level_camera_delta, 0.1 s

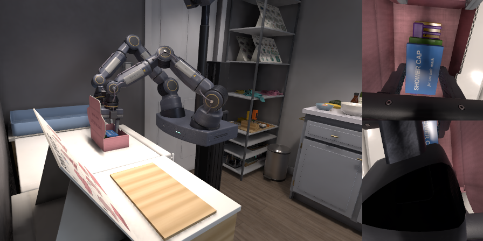R -397 344 1131, 20 94 -28, -81 0 -59, 60. L -341 366 1042, -7 100 -5, 81 8 59, 54. Base. Camera 1271, 1 27 96, 100 -5 0

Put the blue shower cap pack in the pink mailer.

R500504500500501500500 L500509500500500500497 B500500500
